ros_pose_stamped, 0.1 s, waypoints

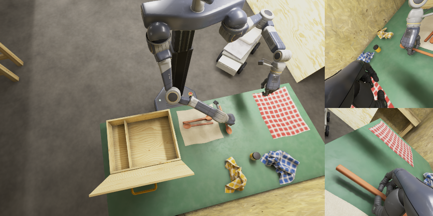R 476 179 868, 0 0 -100, 2 100 0, 2, tips 18 34 106, 19 58 108, 6 44 64, -10 42 58, -21 41 52. L 386 403 1062, 0 0 -100, -94 33 0, 11, tips 18 -28 107, 17 -65 108, 7 -43 74, -10 -40 66, -21 -39 59. Base. Camera 766 -342 2060, -38 8 -92, 23 97 0
right_pose: {position: {x: 0.4756, y: 0.1791, z: 0.8680}, orientation: {x: 0.009, y: 1.000, z: 0.000, w: 0.001}}
right_gripper: {position: 0.0024}
right_thumb: {thumb_x: 0.0178, thumb_y: 0.0336, thumb_z: 0.1063}
right_index: {index_x: 0.0190, index_y: 0.0577, index_z: 0.1078}
right_middle: {middle_x: 0.0064, middle_y: 0.0444, middle_z: 0.0642}
right_ring: {ring_x: -0.0096, ring_y: 0.0417, ring_z: 0.0580}
right_little: {little_x: -0.0214, little_y: 0.0415, little_z: 0.0522}
left_pose: {position: {x: 0.3863, y: 0.4034, z: 1.0620}, orientation: {x: -0.577, y: 0.817, z: 0.000, w: 0.001}}
left_gripper: {position: 0.0111}
left_thumb: {thumb_x: 0.0178, thumb_y: -0.0281, thumb_z: 0.1069}
left_index: {index_x: 0.0174, index_y: -0.0655, index_z: 0.1078}
left_middle: {middle_x: 0.0065, middle_y: -0.0430, middle_z: 0.0738}
left_ring: {ring_x: -0.0100, ring_y: -0.0405, ring_z: 0.0659}
left_little: {little_x: -0.0212, little_y: -0.0390, little_z: 0.0593}
base: {forward: 0.0000, left: 0.0000, turn_left: 0.000}

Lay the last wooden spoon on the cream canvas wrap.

right_pose: {position: {x: 0.4759, y: 0.1763, z: 0.8811}, orientation: {x: 0.009, y: 1.000, z: -0.003, w: 0.002}}
right_gripper: {position: 0.0000}
right_thumb: {thumb_x: 0.0182, thumb_y: 0.0359, thumb_z: 0.1048}
right_index: {index_x: 0.0194, index_y: 0.0545, index_z: 0.1062}
right_middle: {middle_x: 0.0064, middle_y: 0.0445, middle_z: 0.0641}
right_ring: {ring_x: -0.0097, ring_y: 0.0419, ring_z: 0.0578}
right_little: {little_x: -0.0206, little_y: 0.0406, little_z: 0.0529}
left_pose: {position: {x: 0.3862, y: 0.4027, z: 1.0622}, orientation: {x: -0.582, y: 0.813, z: -0.001, w: -0.002}}
left_gripper: {position: 0.0120}
left_thumb: {thumb_x: 0.0178, thumb_y: -0.0282, thumb_z: 0.1069}
left_index: {index_x: 0.0174, index_y: -0.0662, index_z: 0.1080}
left_middle: {middle_x: 0.0065, middle_y: -0.0431, middle_z: 0.0740}
left_ring: {ring_x: -0.0100, ring_y: -0.0404, ring_z: 0.0657}
left_little: {little_x: -0.0214, little_y: -0.0394, little_z: 0.0588}
base: {forward: 0.0002, left: 0.0005, turn_left: 0.000}
